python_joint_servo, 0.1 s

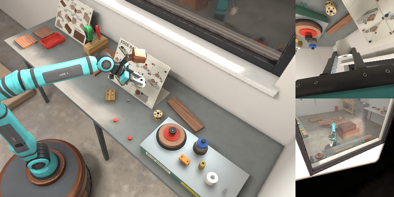R joints 30 -7 97 -21 41 28, 633 -392 294, 53 -58 -62, 74 67 0, 37. Base. Camera -23 -933 1175, 51 38 -77, 62 -79 2
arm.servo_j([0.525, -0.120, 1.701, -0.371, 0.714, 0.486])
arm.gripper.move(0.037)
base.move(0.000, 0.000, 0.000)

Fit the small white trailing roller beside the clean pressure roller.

arm.servo_j([0.641, -0.064, 1.657, -0.318, 0.678, 0.401])
arm.gripper.move(0.000)
